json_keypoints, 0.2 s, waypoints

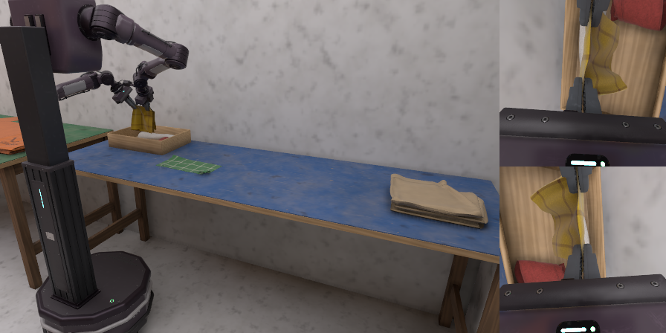R 532 29 226, 53 32 -79, 83 1 56, 3. L 533 123 227, 53 -30 -79, -83 -1 -56, 2. Base. Camera -946 -1266 576, 85 39 -35, 41 -91 0
{"right": {"points": [469.0, -8.9, 320.5, 522.6, 28.8, 219.3, 541.7, 29.0, 232.1]}, "left": {"points": [469.2, 159.2, 321.4, 523.6, 122.5, 220.3, 542.2, 122.7, 232.8]}, "base": [0.0, 0.0, 0.000]}

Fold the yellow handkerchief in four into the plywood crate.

{"right": {"points": [502.2, -2.8, 313.7, 555.2, 35.1, 212.2, 575.8, 35.3, 226.0]}, "left": {"points": [502.7, 166.0, 315.7, 558.4, 129.7, 215.3, 575.0, 129.8, 226.5]}, "base": [0.0, -0.1, 0.000]}
